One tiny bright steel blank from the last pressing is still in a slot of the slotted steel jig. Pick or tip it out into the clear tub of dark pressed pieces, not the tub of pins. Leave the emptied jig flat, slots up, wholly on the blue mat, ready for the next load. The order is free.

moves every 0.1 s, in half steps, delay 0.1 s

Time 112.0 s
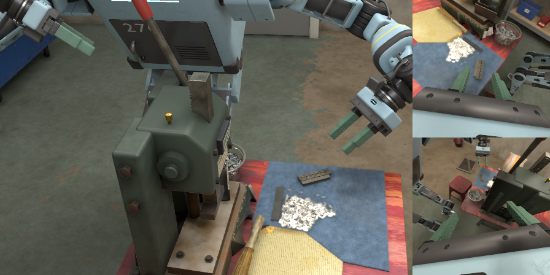C536 R433605479574567496524467409110e350620518 L560673475424561479473500596049e595639564

hold
hold
hold
hold
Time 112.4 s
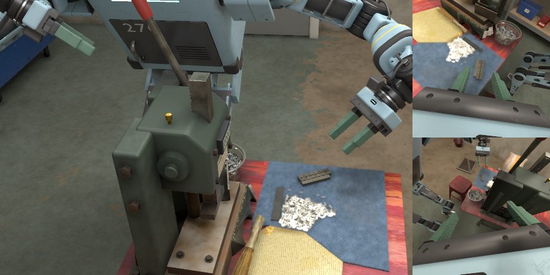C536 R433605479574567496524467409110e350620518 L560673475424561479473500596049e595639564

hold
hold
hold
hold
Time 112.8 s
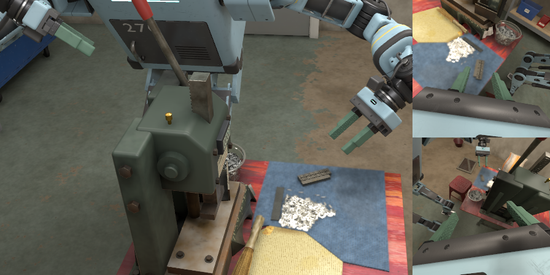C536 R433605479574567496524467409110e350620518 L560673475424561479473500596049e595639564

hold
hold
hold
hold
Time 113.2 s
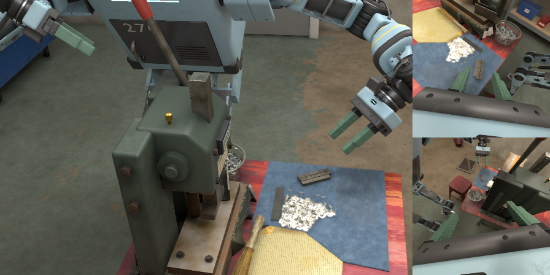C536 R433605479574567496524467409110e350620518 L560673475424561479473500596049e595639564

hold
hold
hold
hold
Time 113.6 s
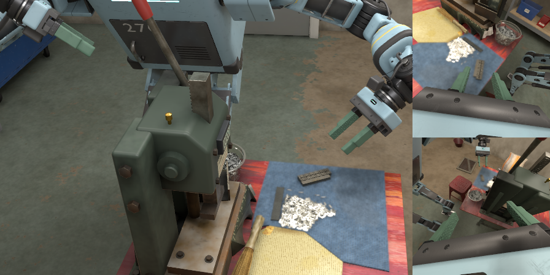C536 R433605479574567496524467409110e350620518 L560673475424561479473500596049e595639564

hold
hold
hold
hold
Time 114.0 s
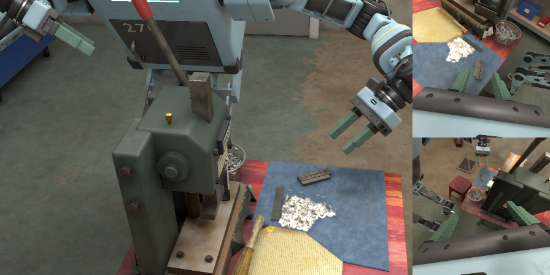C536 R433605479574567496524467409110e350620518 L560673475424561479473500596049e595639564

hold
hold
hold
hold
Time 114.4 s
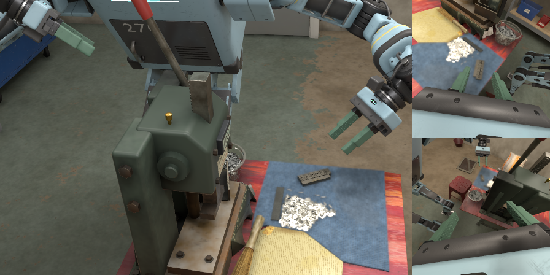C536 R433605479574567496524467409110e350620518 L560673475424561479473500596049e595639564

hold
hold
hold
hold
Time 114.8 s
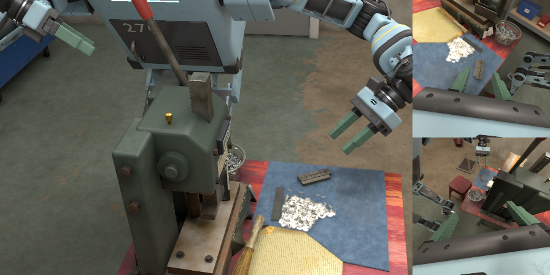C536 R433605479574567496524467409110e350620518 L560673475424561479473500596049e595639564

hold
hold
hold
hold
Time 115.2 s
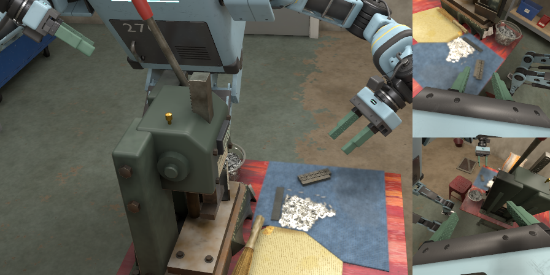C536 R433605479574567496524467409110e350620518 L560673475424561479473500596049e595639564

hold
hold
hold
hold
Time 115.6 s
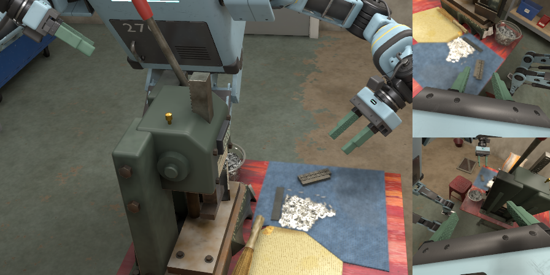C536 R433605479574567496524467409110e350620518 L560673475424561479473500596049e595639564

hold
hold
hold
hold
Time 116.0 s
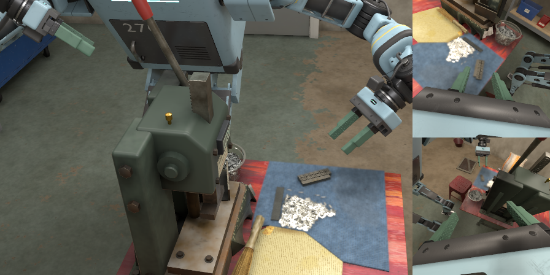C536 R433605479574567496524467409110e350620518 L560673475424561479473500596049e595639564

hold
hold
hold
hold
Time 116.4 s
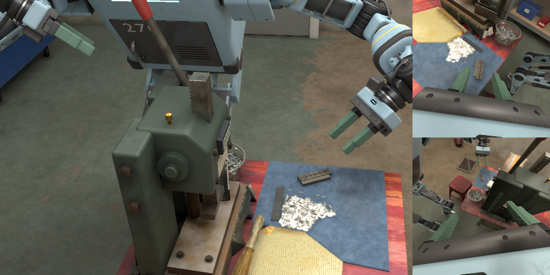C536 R433605479574567496524467409110e350620518 L560673475424561479473500596049e595639564

hold
hold
hold
hold
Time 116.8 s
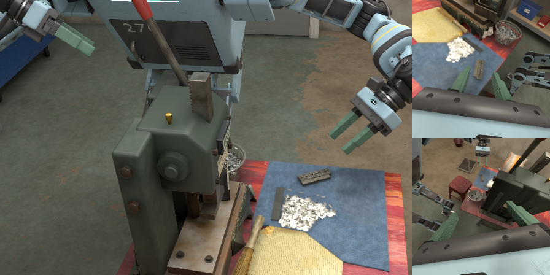C536 R433605479574567496524467409110e350620518 L560673475424561479473500596049e595639564

hold
hold
hold
hold
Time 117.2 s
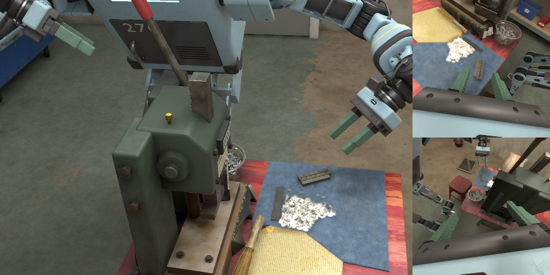C536 R433605479574567496524467409110e350620518 L560673475424561479473500596049e595639564

hold
hold
hold
hold
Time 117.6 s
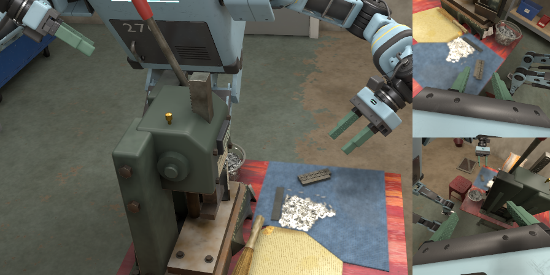C536 R433605479574567496524467409110e350620518 L560673475424561479473500596049e595639564

hold
hold
hold
hold
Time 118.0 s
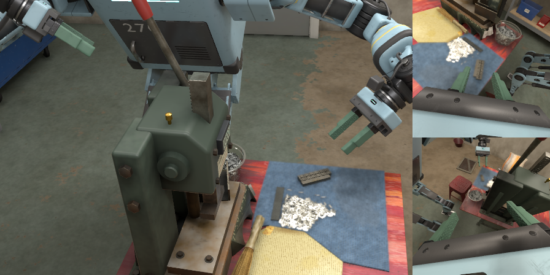C536 R433605479574567496524467409110e350620518 L560673475424561479473500596049e595639564

hold
hold
hold
hold
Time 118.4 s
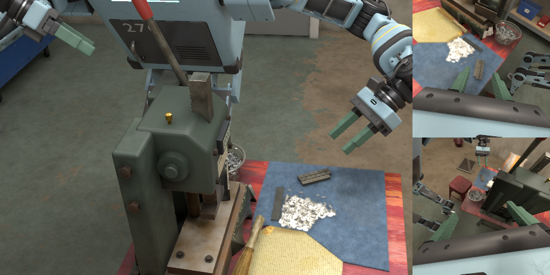C536 R433605479574567496524467409110e350620518 L560673475424561479473500596049e595639564

hold
hold
hold
hold
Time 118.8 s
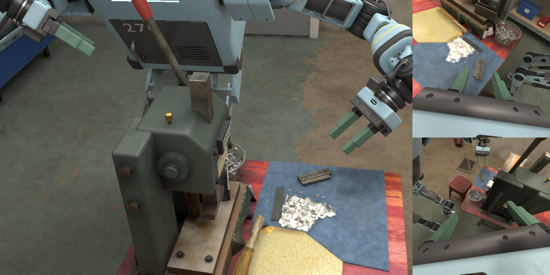C536 R433605479574567496524467409110e350620518 L560673475424561479473500596049e595639564

hold
hold
hold
hold
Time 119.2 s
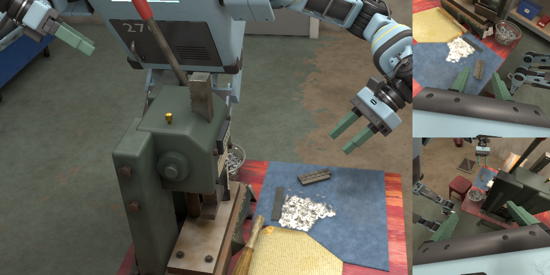C536 R433605479574567496524467409110e350620518 L560673475424561479473500596049e595639564

hold
hold
hold
hold
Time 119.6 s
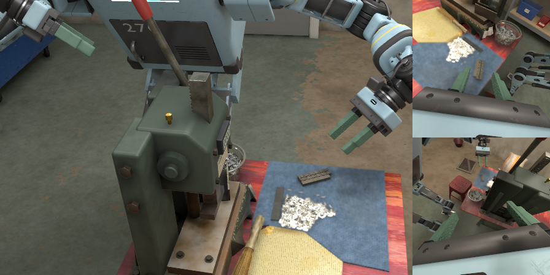C536 R433605479574567496524467409110e350620518 L560673475424561479473500596049e595639564

hold
hold
hold
hold
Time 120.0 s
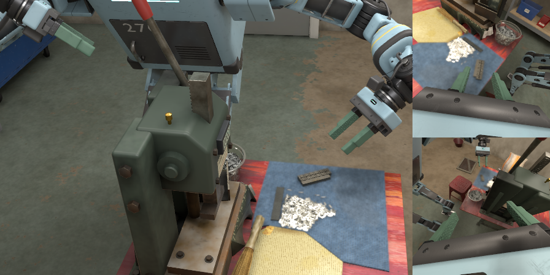C536 R433605479574567496524467409110e350620518 L560673475424561479473500596049e595639564

hold
hold
hold
hold
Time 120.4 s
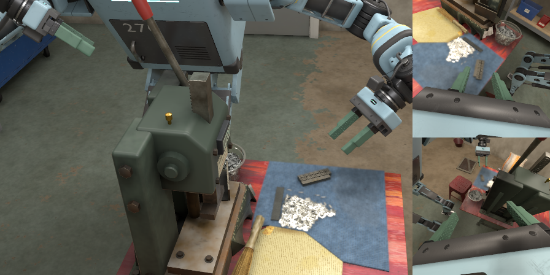C536 R433605479574567496524467409110e350620518 L560673475424561479473500596049e595639564

hold
hold
hold
hold
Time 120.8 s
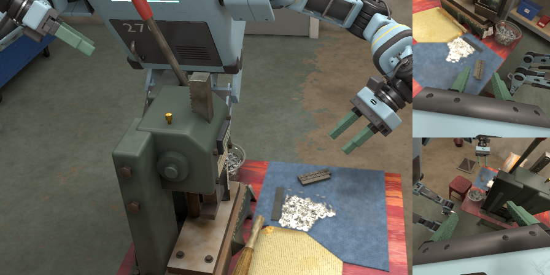C536 R433605479574567496524467409110e350620518 L560673475424561479473500596049e595639564

hold
hold
hold
hold
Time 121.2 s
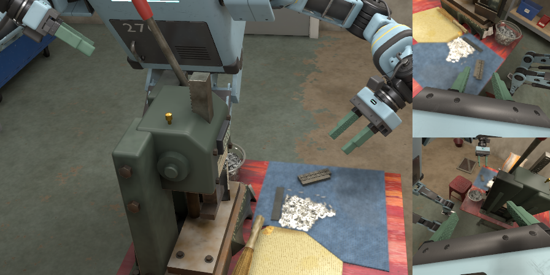C536 R433605479574567496524467409110e350620518 L560673475424561479473500596049e595639564

hold
hold
hold
hold
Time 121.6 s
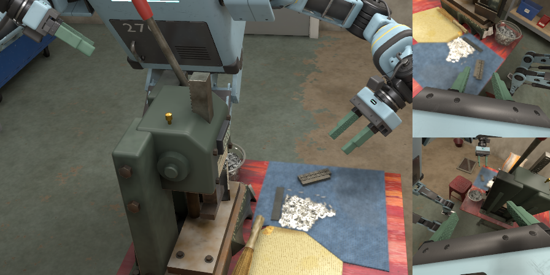C536 R433605479574567496524467409110e350620518 L560673475424561479473500596049e595639564

hold
hold
hold
hold
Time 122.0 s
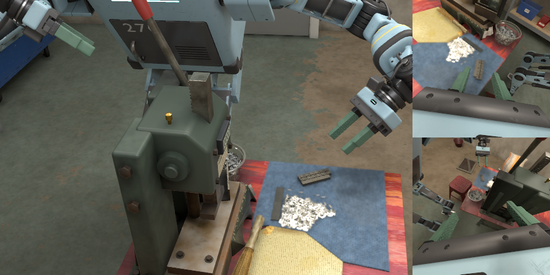C536 R433605479574567496524467409110e350620518 L560673475424561479473500596049e595639564

hold
hold
hold
hold
